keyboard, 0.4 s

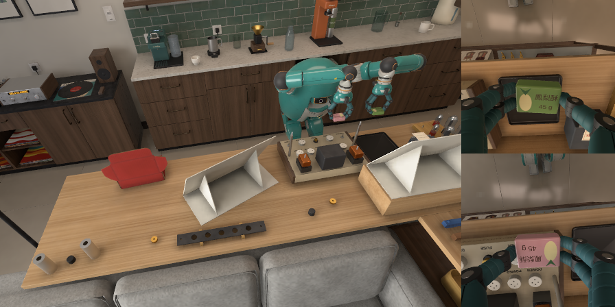R 502 825 1126, 1 100 0, 99 -1 11, 54, tips 0 -36 145, 12 35 147, -12 35 147. L 718 832 1173, 2 99 -13, 100 -2 5, 54, tips 0 35 145, 12 -35 147, -12 -35 146. Base. Camera 1854, -5 68 73, 100 7 0

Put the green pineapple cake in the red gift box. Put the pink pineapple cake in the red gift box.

R> x15 L> x15 B -6 -51 0.3
